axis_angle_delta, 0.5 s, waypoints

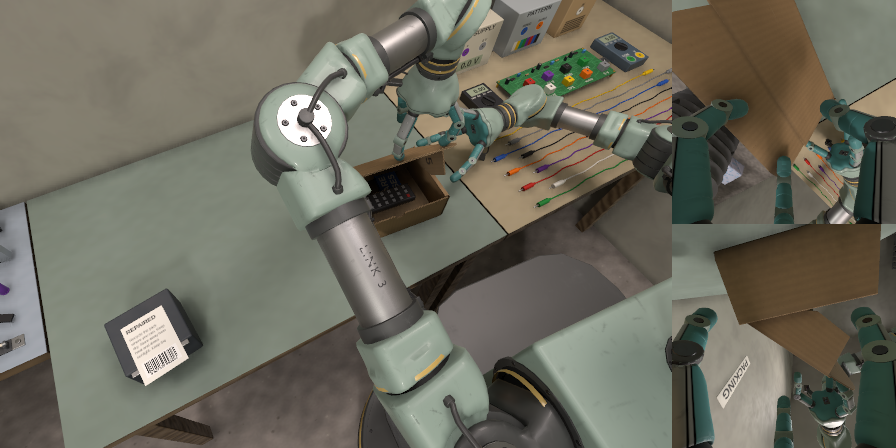R 555 -98 113, -2 99 -10, -73 6 68, 142, tips 0 -82 147, 72 41 147, -71 41 147. L 499 15 237, 4 0 -100, 100 0 4, 85, tips 0 51 146, 44 -25 147, -44 -25 147. Base. Camera 88 348 763, 48 -21 -85, -39 -92 1

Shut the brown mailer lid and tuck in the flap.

right position: -0.2 4.6 0.0; gripper: 14.2; thumb: 0.0 -0.1 0.0; index: 0.0 0.0 0.0; middle: 0.0 0.0 0.0
left position: -0.3 0.1 -0.2; rotation: 0.06 -1.00 0.02 1.2; gripper: 8.6; thumb: 0.0 0.0 0.0; index: 0.0 0.0 0.0; middle: 0.0 -0.1 0.0
base: 0.0 0.0 0.0
